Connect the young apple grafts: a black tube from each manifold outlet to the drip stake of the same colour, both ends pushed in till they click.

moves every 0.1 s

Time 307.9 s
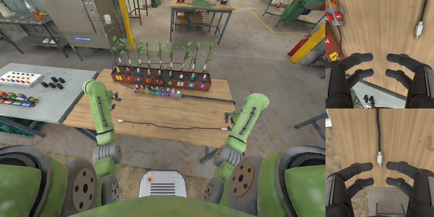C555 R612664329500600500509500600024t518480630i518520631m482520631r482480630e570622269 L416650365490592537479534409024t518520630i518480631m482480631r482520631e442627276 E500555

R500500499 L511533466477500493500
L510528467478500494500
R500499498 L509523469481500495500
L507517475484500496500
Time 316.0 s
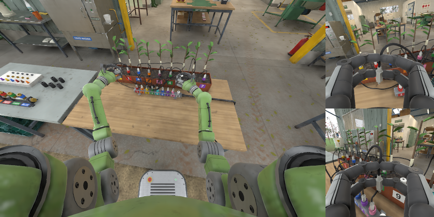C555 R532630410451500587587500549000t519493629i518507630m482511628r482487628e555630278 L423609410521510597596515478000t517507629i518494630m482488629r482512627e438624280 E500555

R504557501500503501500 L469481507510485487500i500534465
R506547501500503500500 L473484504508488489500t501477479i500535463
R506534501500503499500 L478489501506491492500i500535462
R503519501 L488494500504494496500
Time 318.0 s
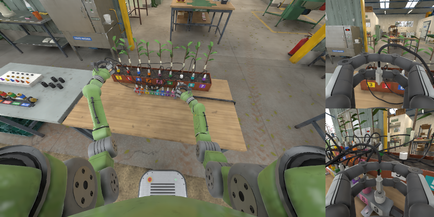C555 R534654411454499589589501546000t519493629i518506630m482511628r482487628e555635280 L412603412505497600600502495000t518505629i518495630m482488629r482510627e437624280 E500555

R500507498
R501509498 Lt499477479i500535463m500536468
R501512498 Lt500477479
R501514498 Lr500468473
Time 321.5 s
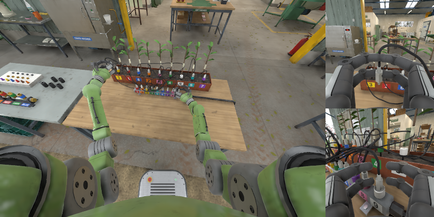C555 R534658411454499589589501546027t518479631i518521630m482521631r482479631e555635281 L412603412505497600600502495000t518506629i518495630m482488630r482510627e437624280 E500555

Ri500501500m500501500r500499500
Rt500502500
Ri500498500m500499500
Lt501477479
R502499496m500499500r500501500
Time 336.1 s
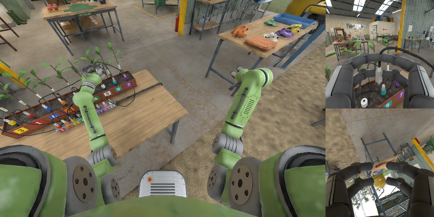C555 R620610384536557574435459564024t518480631i518520630m482520631r482480631e571620282 L400601399495493600600503505000t518507630i518495630m482488630r482510627e437629271 E500555

hold
hold
hold
hold
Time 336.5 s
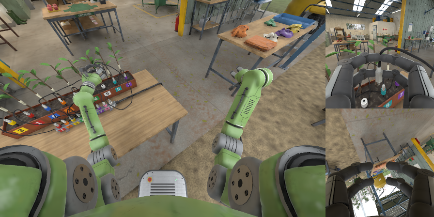C555 R620610384536557574435459564024t518480631i518520630m482520631r482480631e571620282 L400601399495493600600503505000t518507630i518494630m482488630r482510627e437629271 E500555

hold
hold
hold
hold
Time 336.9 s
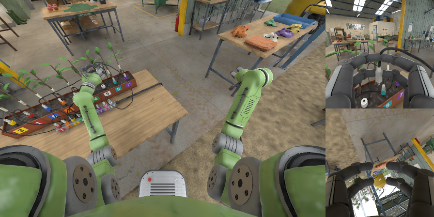C555 R620610384536557574435459564024t518480631i518520630m482520631r482480631e571620282 L400601399495493600600503505000t518507630i518494630m482488630r482510627e437629271 E500555

hold
hold
hold
hold
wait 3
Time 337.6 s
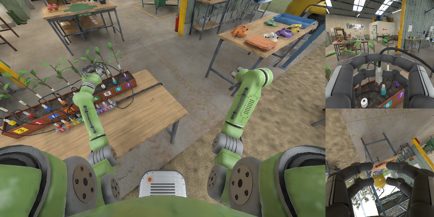C555 R620610384536557574435459564024t518480631i518520630m482520631r482480631e571620282 L400601399495493600600503505000t518507630i518494630m482488630r482510627e437629271 E500555

L490503508498499499500
L478507517496499499500
L466509524496498498500
L461514526496497498500
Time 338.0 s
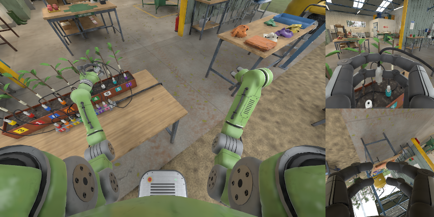C555 R620610384536557574435459564024t518480631i518520630m482520631r482480631e571620282 L392603405494497600600502506000t518507630i518494630m482488630r482510627e432626278 E500555

L469528520
L481543510499499499500
L491551502
L496546499500499499500
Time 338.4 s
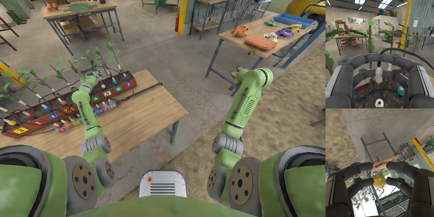C555 R620610383536557574435459564024t518480631i518520630m482520631r482480631e571620282 L383619411492499600600500508000t518507630i518494630m482488630r482510627e428626283 E500555

L497539498
L498529499500498500500
L498516499
hold
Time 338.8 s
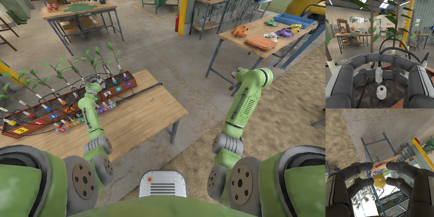C555 R620610383536557574435459564024t518480631i518520630m482520631r482480631e571620282 L382632411490500600600500510000t518507630i518494630m482488630r482510627e428629283 E500555

hold
hold
hold
hold
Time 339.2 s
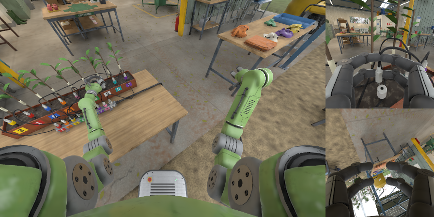C555 R620610383536557574435459564024t518480631i518520630m482520631r482480631e571620282 L382632411490500600600500510000t518507631i518494630m482488630r482510627e428629283 E500555

Lr500467473
L501498499t501475476m500536466
hold
hold
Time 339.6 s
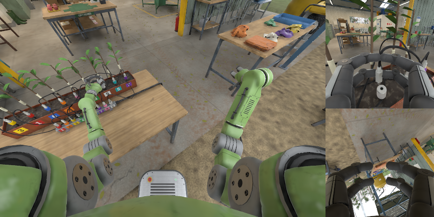C555 R620610383536557574435459564024t518480631i518520630m482520631r482480631e571620282 L382632411490500600600500510000t518507630i518495630m482488630r482510627e428629283 E500555

Lt500475477
Li500535464
hold
hold
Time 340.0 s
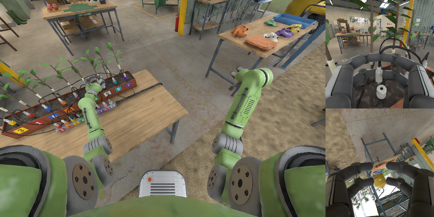C555 R620610383536557574435459564024t518480631i518520630m482520631r482480631e571620282 L382632411490500600600500510000t519507631i518494630m482488630r482510627e428629283 E500555

hold
L500499499i500535462
Lt500475476
L501500499i500536462
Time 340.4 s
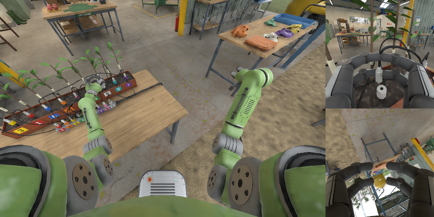C555 R620610383536557574435459564024t518480631i518520630m482520631r482480631e571620282 L382632411490500600600500510000t519506631i518494630m482488630r482510627e428629283 E500555

L503504501503500500500
L506509503505500500500i500535464
L505511502504500500500t499475478
L502510500502500500500
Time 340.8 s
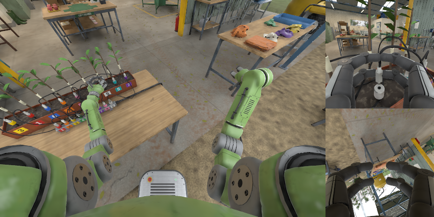C555 R620610383536557574435459564024t518480631i518520630m482520631r482480631e571620282 L383635413490495599600500510000t519506630i518495630m482488630r482510627e428631284 E500555

L500508499
L500507498t499475477i500535463
L501507498
L501508498
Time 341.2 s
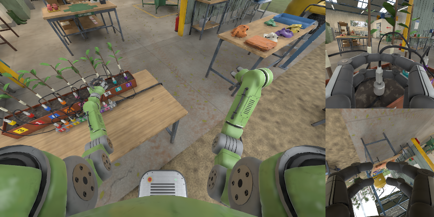C555 R620610383536557574435459564024t518480631i518520630m482520631r482480631e571620282 L383638413490494599600499510000t519506631i518495630m482488630r482511627e428631284 E500555

L500510498
L500512497
L500512497
Lm500536466
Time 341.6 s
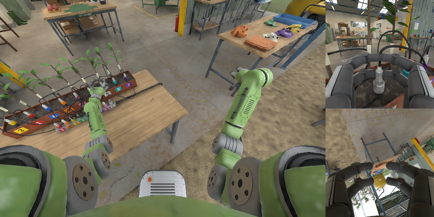C555 R620610384536557574435459564024t518480631i518520630m482520631r482480631e570621283 L383639413490493599600500510000t518506631i518495630m482488630r482511627e427631285 E500555

hold
hold
L500516497
L500521497
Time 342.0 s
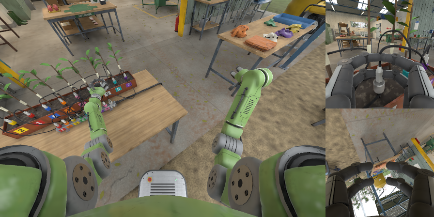C555 R620610384536557574435459564024t518480631i518520630m482520631r482480631e570621283 L383640413490493599600500510000t518506631i518495630m482488630r482511627e427631286 E500555

L500521497
hold
L500520497
Lr500467472
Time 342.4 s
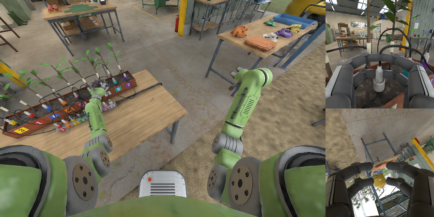C555 R620610384536557574435459564024t518480631i518520630m482520631r482480631e570621283 L383641414490493599600500510000t518506631i518495630m482489630r482511627e427631287 E500555

hold
L500515496
L500510497
L500505497
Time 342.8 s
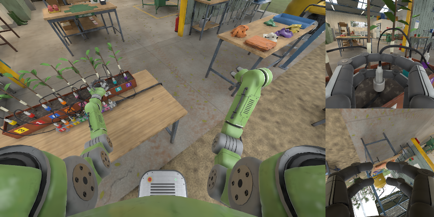C555 R620610384536557574435459564024t518480631i518520630m482520631r482480631e570620283 L383641414490494599600500510000t518506631i518495630m482488630r482511627e427631286 E500555

L500500498
L500496498
L500495498
hold
